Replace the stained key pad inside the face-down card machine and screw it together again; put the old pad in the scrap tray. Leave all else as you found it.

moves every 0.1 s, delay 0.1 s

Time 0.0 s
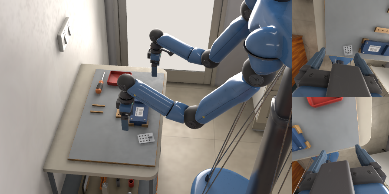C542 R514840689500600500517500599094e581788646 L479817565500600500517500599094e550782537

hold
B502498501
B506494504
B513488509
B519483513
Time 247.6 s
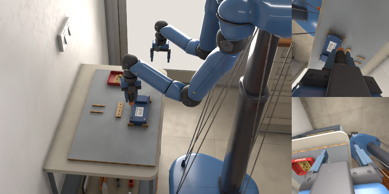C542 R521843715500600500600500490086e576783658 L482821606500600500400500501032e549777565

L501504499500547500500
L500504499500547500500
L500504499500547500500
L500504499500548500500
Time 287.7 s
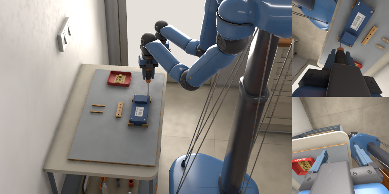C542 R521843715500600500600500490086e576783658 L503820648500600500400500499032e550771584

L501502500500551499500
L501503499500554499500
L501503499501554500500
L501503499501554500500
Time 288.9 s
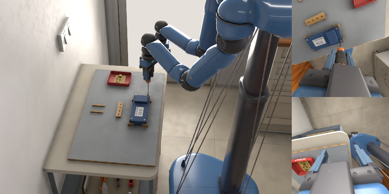C542 R521843715500600500600500490086e576783658 L503820647500600500580500560032e550771584

L500503500500555500500
L499503500500555500500
L499503500500554499500
L499503500501554499500
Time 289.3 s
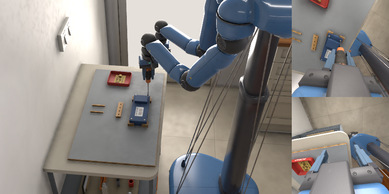C542 R521843715500600500600500490086e576783658 L503820647500600499600500492032e550771584

L500503500501555500500
L500503500501554500500
L500503500500554500500
L500503501500554500500
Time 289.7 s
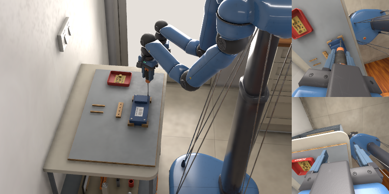C542 R521843715500600500600500490086e576783658 L503820648500600500562500421032e550771584

L500503501500555500500
L500503500501555500500
L500502500501554500500
L500503500500554500500
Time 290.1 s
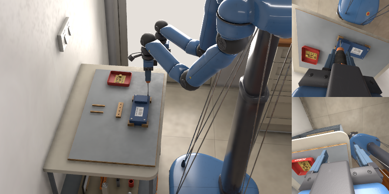C542 R521843715500600500600500490086e576783658 L503820648500600500474500404032e550771584

L501502501500551500500
L501499500500531500500
L500495500500507500500
L500495499500478499500
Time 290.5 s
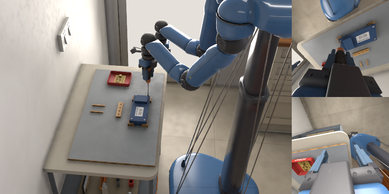C542 R521843715500600500600500490086e576783658 L503820648500600500433500426032e550771584

L500497499500455500500
L500499499500446500500
L500499499500444500500
L500500499500444500500
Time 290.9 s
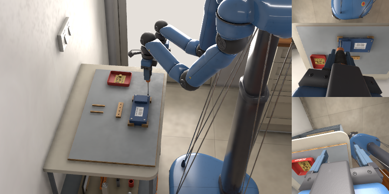C542 R521843715500600500600500490086e576783658 L503819648500600500504500400032e550771584

L500500499500444500500
L500500499500443500500
L501499499500443500500
L501499499500443500500
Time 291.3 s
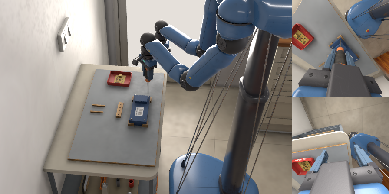C542 R521843715500600500600500490086e576783658 L503819647500600500579500439032e550771584

L501500500500444500500
L501500500500444500500
L501500500500443500500
L501500500500443500500
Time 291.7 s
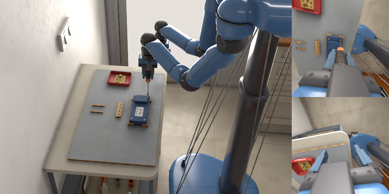C542 R521843715500600500600500490086e576783658 L503819647500600500600500510032e550771584

L501499500500444499500
L501499500500444499500
L501500501500443500500
L501500501500444500500
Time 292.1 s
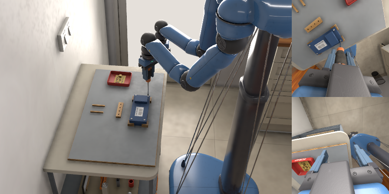C542 R521843715500600500600500490086e576783658 L503819647500600500557500582032e550771584

L501499501500443500500
L500499501500443500500
L500500501500444500500
L500500500500444500500
